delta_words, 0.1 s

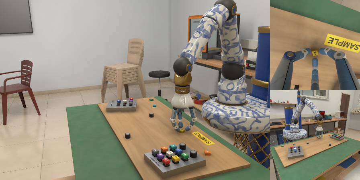R 179 426 994, 0 100 -1, 5 -1 -100, 27, tips 0 -22 147, 19 11 146, -19 11 147. Base. Camera 462, -1 25 97, 100 4 0

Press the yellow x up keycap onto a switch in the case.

R down 9 tipaway 0 close 1t500501500i500500501m500500500 B500500500
